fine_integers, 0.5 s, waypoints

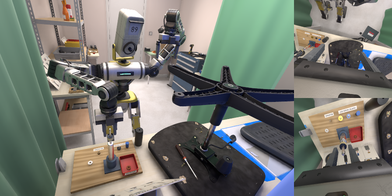R 522 -163 253, 0 0 -100, 1 100 0, 33. L 261 211 533, 0 0 -100, 0 100 0, 110. Base. Camera 1002 -207 707, -80 35 -49, 35 93 9
52241,-16259,25300,130,31407,-37,3277,26126,21080,53314,-1,-31416,9,11000,0,0,0

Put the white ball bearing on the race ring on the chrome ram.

50361,-20665,30173,135,31403,-37,3577,26113,21087,53314,-1,-31417,10,11000,-15,2,0
